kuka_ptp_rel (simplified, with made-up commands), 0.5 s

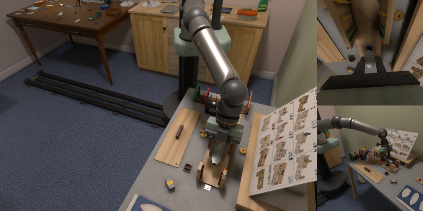R joints 9 75 38 42 -56 57 -132, 830 9 67, 33 -15 -93, 42 91 0, 30. Torso joints 459. Base. Camera 1229 -146 671, -73 -6 -68, -2 100 -6

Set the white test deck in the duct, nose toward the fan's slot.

PTP_REL {A1 0.08, A2 1.13, A3 -0.69, A4 0.82, A5 -0.39, A6 -1.93, A7 0.41}
GRIP(27.0)
